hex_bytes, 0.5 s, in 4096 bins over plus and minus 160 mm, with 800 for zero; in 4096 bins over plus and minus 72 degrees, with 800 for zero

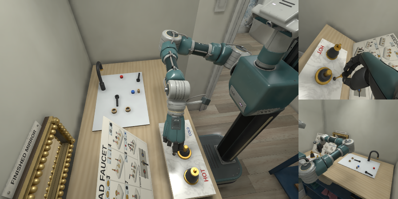R 95 572 282, -1 100 -1, -10 -1 -100, 12, tips 15 34 124, 24 62 125, 7 60 125, -10 41 61, -22 40 54. Base. Camera 717, -2 74 68, 100 2 0

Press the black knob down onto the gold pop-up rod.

7FD7F583A800800800D607FC79E81880183880780283E8088028097EE800800800800800800
